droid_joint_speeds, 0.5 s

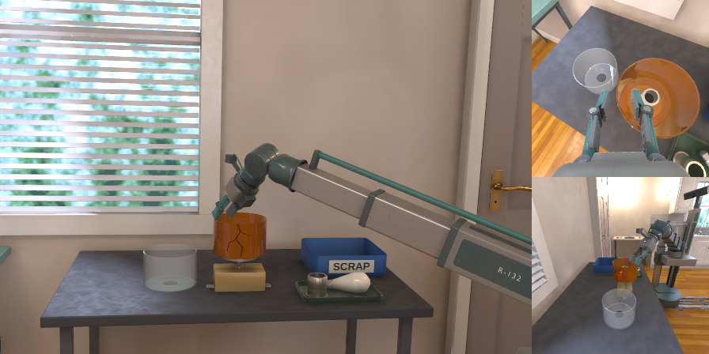R joints 36 107 168 168 -18 -65 -154, 750 -585 225, 36 -61 -70, -86 -50 0, 35. Torso joints 447. Base. Camera 873 1011 561, -14 -98 -15, -99 14 3

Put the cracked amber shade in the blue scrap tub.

[0.01, -0.07, 0.004, 0.004, 0.00, 0.07, 0.01, 0.64, 0.000, 0.000, 0.000, 0.000]
